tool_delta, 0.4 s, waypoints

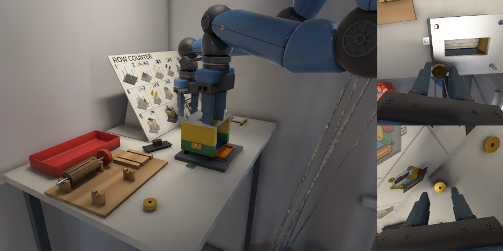R 1 263 877, -1 100 0, 89 1 47, 43. L 66 193 599, 0 100 0, 68 0 73, 35. Base. Camera 326, 1 34 94, 100 -2 0

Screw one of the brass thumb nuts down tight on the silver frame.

R500500500500500500501 L501500500500499429500 B500500500
